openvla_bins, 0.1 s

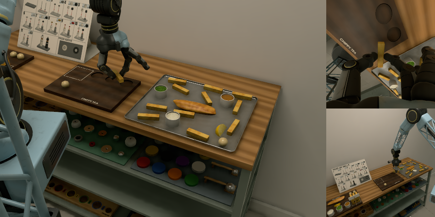R -179 -140 1247, 5 79 61, 88 -32 35, 14, tips 0 -20 176, 30 112 166, 0 18 178, -30 113 166. Camera 1600, 1 -80 -60

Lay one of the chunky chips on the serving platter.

109 122 138 129 115 117 0 128 128 128 128 128 128 128 128 128 128 128 128
